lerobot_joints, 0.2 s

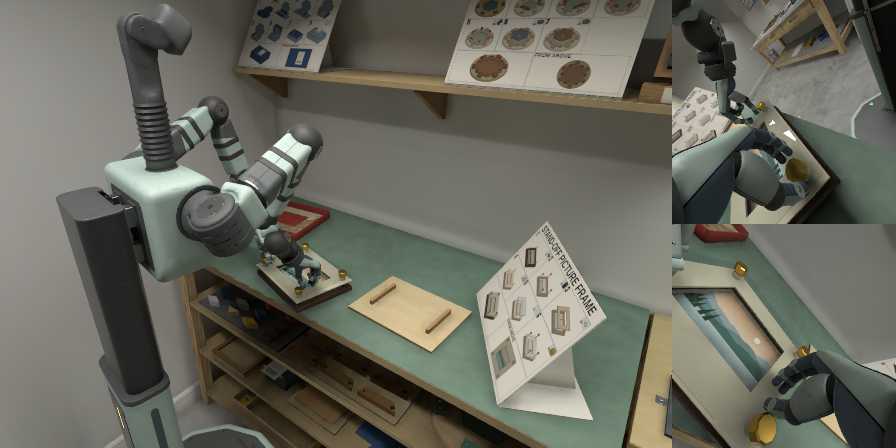R joints 115 -10 36 135 59 42 54, 370 -101 927, 0 0 -100, 100 -8 0, 14, tips 13 26 105, 20 53 105, 5 53 105, -8 34 55. L joints 120 13 5 117 -25 -13 -102, 368 106 927, -1 0 -100, 14 99 0, 35, tips 13 -16 104, 20 -64 105, 5 -63 105, -9 -34 54. Torso joints 826. Base. Camera -276 -909 1617, 62 65 -43, 72 -69 -1
{"right_j1.pos": 115.4, "right_j2.pos": -10.5, "right_j3.pos": 35.8, "right_j4.pos": 135.4, "right_j5.pos": 59.0, "right_j6.pos": 41.5, "right_j7.pos": 53.6, "right_grip.pos": 18, "right_thumb_x.pos": 12.8, "right_thumb_y.pos": 25.8, "right_thumb_z.pos": 104.8, "right_index_x.pos": 19.6, "right_index_y.pos": 52.8, "right_index_z.pos": 105.3, "right_middle_x.pos": 5.0, "right_middle_y.pos": 52.6, "right_middle_z.pos": 105.1, "right_ring_x.pos": -8.2, "right_ring_y.pos": 33.9, "right_ring_z.pos": 55.4, "left_j1.pos": 120.4, "left_j2.pos": 12.9, "left_j3.pos": 5.3, "left_j4.pos": 116.7, "left_j5.pos": -24.8, "left_j6.pos": -13.2, "left_j7.pos": -102.0, "left_grip.pos": 44, "left_thumb_x.pos": 12.5, "left_thumb_y.pos": -15.5, "left_thumb_z.pos": 104.4, "left_index_x.pos": 20.0, "left_index_y.pos": -63.6, "left_index_z.pos": 105.1, "left_middle_x.pos": 5.0, "left_middle_y.pos": -63.5, "left_middle_z.pos": 105.3, "left_ring_x.pos": -8.8, "left_ring_y.pos": -33.8, "left_ring_z.pos": 54.5, "t1.pos": 825.6, "forward.pos": 0.0, "left.pos": 0.0, "turn_left.pos": 0.0}

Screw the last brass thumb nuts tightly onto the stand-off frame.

{"right_j1.pos": 115.2, "right_j2.pos": -10.5, "right_j3.pos": 35.5, "right_j4.pos": 135.3, "right_j5.pos": 58.9, "right_j6.pos": 41.8, "right_j7.pos": 53.6, "right_grip.pos": 18, "right_thumb_x.pos": 11.9, "right_thumb_y.pos": 25.5, "right_thumb_z.pos": 105.0, "right_index_x.pos": 19.6, "right_index_y.pos": 52.9, "right_index_z.pos": 105.3, "right_middle_x.pos": 4.9, "right_middle_y.pos": 52.7, "right_middle_z.pos": 105.0, "right_ring_x.pos": -8.3, "right_ring_y.pos": 34.1, "right_ring_z.pos": 55.1, "left_j1.pos": 120.9, "left_j2.pos": 14.7, "left_j3.pos": 5.5, "left_j4.pos": 119.5, "left_j5.pos": -24.1, "left_j6.pos": -7.2, "left_j7.pos": -97.5, "left_grip.pos": 45, "left_thumb_x.pos": 12.6, "left_thumb_y.pos": -14.8, "left_thumb_z.pos": 104.4, "left_index_x.pos": 19.9, "left_index_y.pos": -63.6, "left_index_z.pos": 105.3, "left_middle_x.pos": 4.9, "left_middle_y.pos": -63.9, "left_middle_z.pos": 105.4, "left_ring_x.pos": -8.8, "left_ring_y.pos": -33.8, "left_ring_z.pos": 54.7, "t1.pos": 825.8, "forward.pos": 0.0, "left.pos": 0.2, "turn_left.pos": 0.0}
